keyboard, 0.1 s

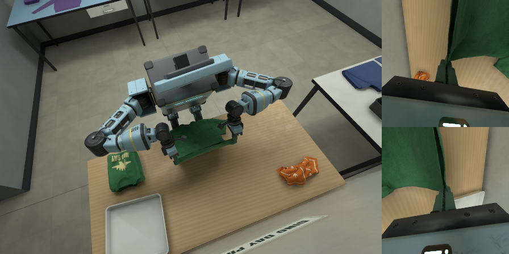R -146 922 309, 21 90 -39, 39 -45 -81, 3. L 182 925 419, 8 89 -44, -20 45 87, 3. Base. Camera 1131, -6 87 49, 100 7 0

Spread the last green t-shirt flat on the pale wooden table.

R> d2 f5 s6 i1 z2 L> d2 f4 s6 i1 x3
